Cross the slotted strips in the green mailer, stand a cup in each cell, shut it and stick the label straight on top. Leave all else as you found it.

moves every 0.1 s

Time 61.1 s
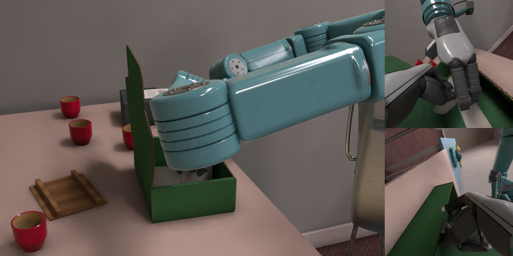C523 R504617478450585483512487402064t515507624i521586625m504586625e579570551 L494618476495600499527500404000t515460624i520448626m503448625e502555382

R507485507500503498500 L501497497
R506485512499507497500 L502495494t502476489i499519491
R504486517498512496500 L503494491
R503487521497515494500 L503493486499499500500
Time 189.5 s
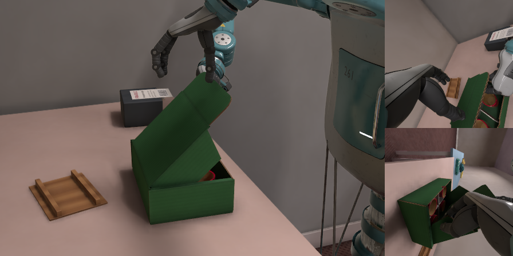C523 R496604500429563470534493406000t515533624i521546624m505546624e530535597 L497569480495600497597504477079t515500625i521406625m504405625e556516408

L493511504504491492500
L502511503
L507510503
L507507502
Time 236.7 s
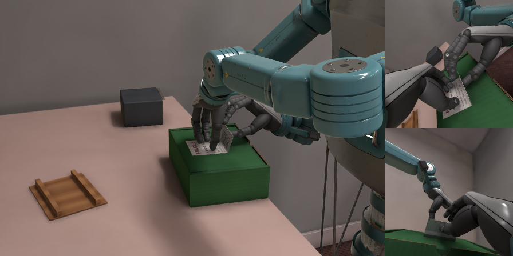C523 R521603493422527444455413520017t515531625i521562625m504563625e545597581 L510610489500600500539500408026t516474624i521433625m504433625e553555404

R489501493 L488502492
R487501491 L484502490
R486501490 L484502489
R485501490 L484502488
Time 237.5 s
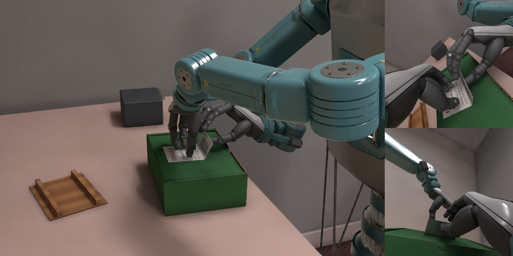C523 R509604485422527444455413520016t515531625i521562625m504563625e540596575 L497610481500600500539500408026t515474624i521433625m504433625e553556406

R486502491 L484502489t499500500
R486501491 L484502490m500499500
R487501491 L486502491m500500501
R491501494 L490502493
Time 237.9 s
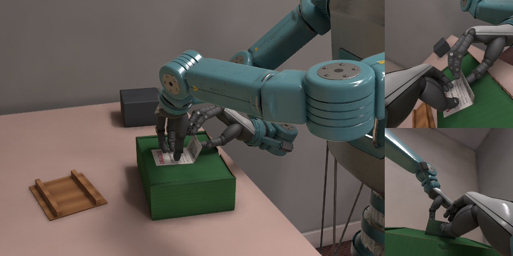C523 R503605481422527444455413520016t515532624i521562625m504563625e539596572 L491610477500600500539500408026t515474624i521433625m504432625e552557408

R496501497 L495502496
Rt500499500
L500502499500500500500t499500501
hold
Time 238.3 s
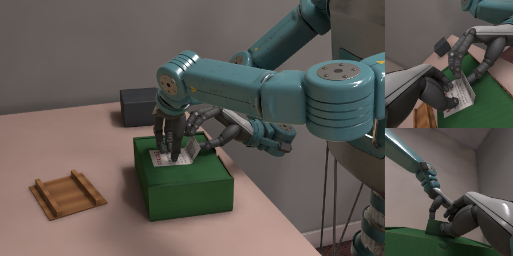C523 R503605481422527444455413520016t515532624i521562625m504563625e539596572 L490610476500600500539500408026t515473624i521433625m504433625e552557408

hold
Rt501499500
R501500500 Lt499501500
R503500501
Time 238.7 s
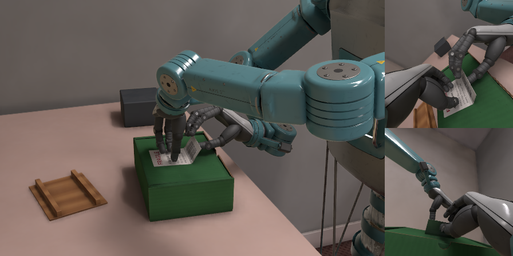C523 R503605481422527444455413520017t515530624i521562625m504563625e539596572 L490610476500600500539500408025t515473625i521433625m504432625e552557408

R507500502 L500504500
R511500502 Lt499502499
R513499503e502502500 L500504499m499500500
R514499503t502504499e501501500 Le500499500
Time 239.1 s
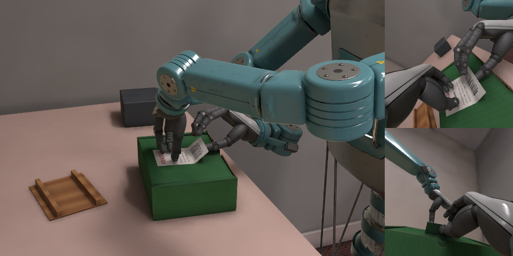C523 R507605482422527444455413520020t514527625i521562625m504563625e540596572 L490610477500600500539500408026t516474624i521433625m504433625e552557408

R513499503 L499504499
R514499503t502505499 Lm500499501
R513500503
R509501502t500501500 Li500500501
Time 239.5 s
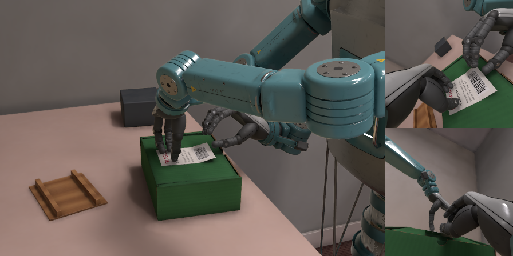C523 R513605483422527444455413520016t516532624i521562625m504563625e541597573 L490610476500600500539500408026t515475624i521433625m504434625e552557408

R505501501 Lt498500501m500498502
hold
Lm500497501
R499500500 Lt499499500i500499500
Lt500499500
Lm501497501
Li499499500
hold
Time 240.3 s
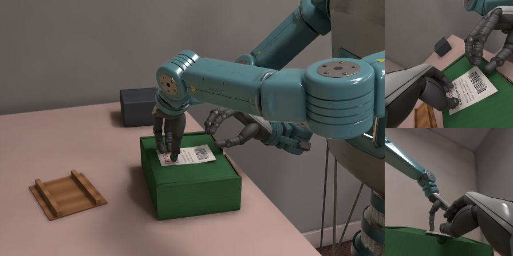C523 R514605484422527444455413520016t516532624i521562625m504563625e542598573 L490610476500600500539500408026t515474625i521433626m505433625e552557408

R498500500 Lm500497501
Li500499500
hold
hold
R503499502 L501499500
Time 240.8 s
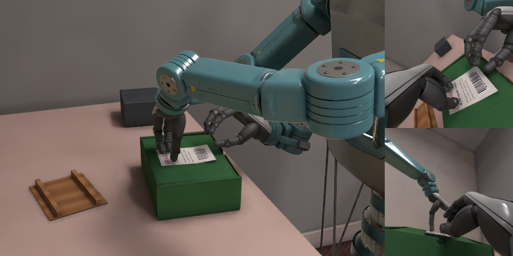C523 R514605484422527444455413520016t516532624i521562625m504563625e542598573 L490610476500600500539500408026t515473625i521432625m504433625e552557408

R507496505 L502493501m500496501
R509493510 L510491504i501500500
R510490515 L519492505m500501500
R508486521 L524498505i500501500m500503499
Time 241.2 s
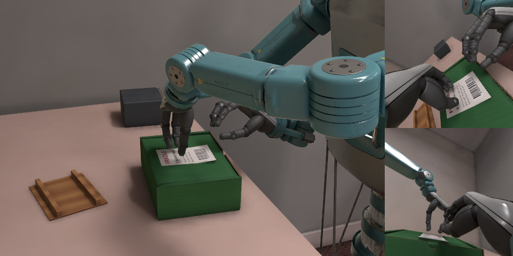C523 R517601489422527444455413520016t516532624i521562625m504563625e543597577 L495607478500600500539500408027t515473625i521432626m504430626e552555405

R504483528e499485527 L523503505
R497483537e499477536 L515506504
R491484543e503471542 L506507502
R487486545e507467545 L501507501
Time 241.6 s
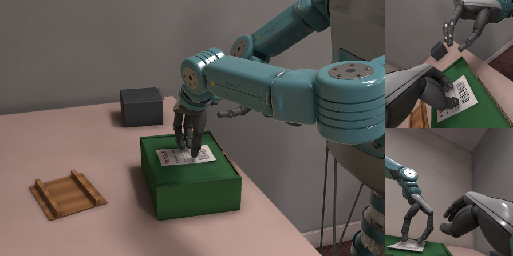C523 R516594504422528444455413520016t516532624i521562625m504563625e543588591 L500609479500600500539500408026t515473625i521433625m504432625e554556402

R484488544e510465543 L500507500
R483490540e512466537 L500505500e500499500
R484493534e512470529 L500502499t501500500
R487496526 L500497499
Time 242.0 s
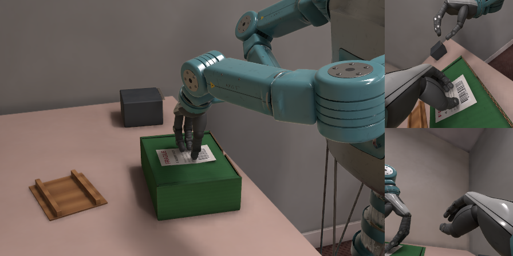C523 R509591520422527444455413520016t516532624i521562625m504563625e548574607 L500610479500600500539500408025t515473625i521433625m504433625e554556402

R490497517 L501492500
R495498509 L505490502
L511493502
L514499503
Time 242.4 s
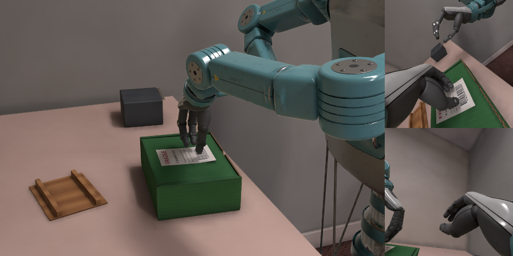C523 R507590524422527444455413520016t516532624i521562625m504563625e550570611 L503607480500600500539500408026t515473625i521433625m504433625e554554401

L513503503
L508506502
L503506501
L501507500
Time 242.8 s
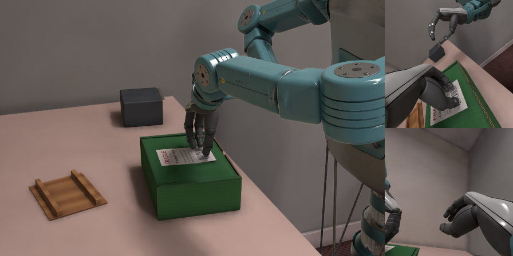C523 R507590524422527444455413520016t516532624i521562625m504563625e550570611 L506609480500600500539500408026t515473625i521433625m504433625e555555399

L501507500
L500505500
L500502500
L500497500t499500500
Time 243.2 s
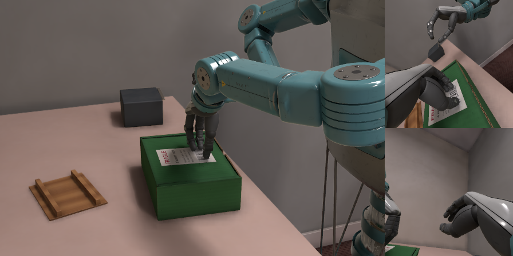C523 R507590524422527444455413520016t516532624i521562625m504563625e550570611 L506610480500600500539500408026t516474625i521433625m504433625e555556400

L501492500
L503490501
L505493502
L506498502
